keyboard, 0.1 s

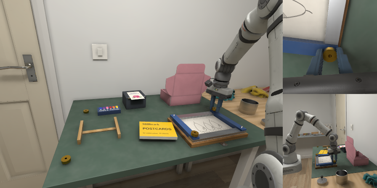R 401 322 681, 0 100 0, -49 0 87, 25. Camera 376, 1 35 94, 100 -4 0

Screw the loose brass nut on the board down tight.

> e12 x9
